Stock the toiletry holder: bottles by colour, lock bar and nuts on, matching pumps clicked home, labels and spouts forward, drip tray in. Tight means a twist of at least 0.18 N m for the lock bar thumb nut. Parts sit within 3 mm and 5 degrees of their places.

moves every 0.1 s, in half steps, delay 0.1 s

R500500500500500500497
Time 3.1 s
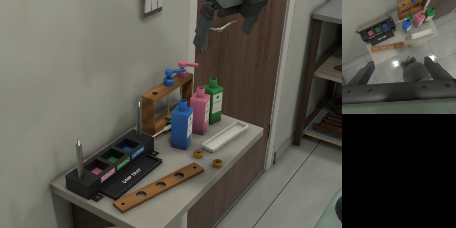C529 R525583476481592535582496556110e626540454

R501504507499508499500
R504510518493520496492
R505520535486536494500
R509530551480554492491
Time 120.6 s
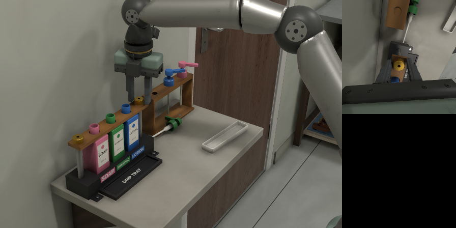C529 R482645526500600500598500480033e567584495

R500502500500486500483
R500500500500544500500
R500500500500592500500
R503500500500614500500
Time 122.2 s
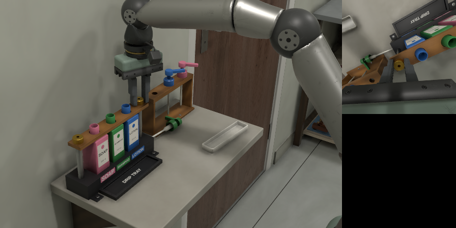C529 R482645525500600499411500455022e562582484

R502498513503616500500
R503498511504618499500
R503498511503618497500
R506498511501618499500
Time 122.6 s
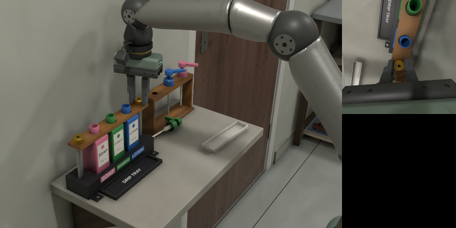C529 R482645525499600499404500530022e560582480

R504498510501612499500
R503498506501570499500
R499498504503520500509
R499498504503466500500
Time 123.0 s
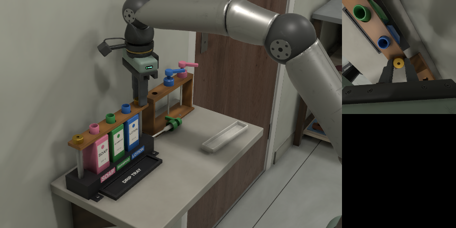C529 R482645526500600499458501591024e558583477

R499500501501428499500
R500500500500412500500
R500500500500408500500
R500500500500408500500
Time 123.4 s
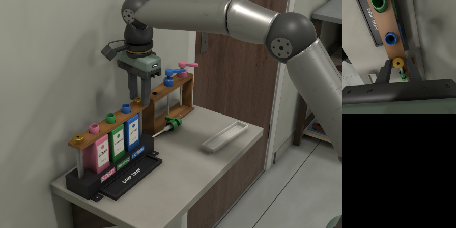C529 R482645526500600500424500565033e559583479

R500500500500414500500
R500500500500448500500
R500500500500482500500
hold
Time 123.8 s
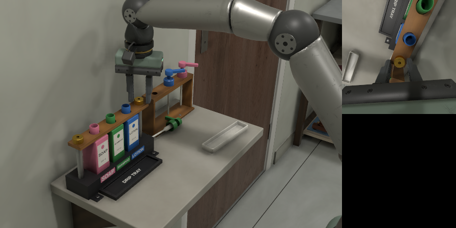C529 R482645526500600500401500512033e561582481

R500500500
R500500500500504500482
R500500500500524500500
R501500499499544499500
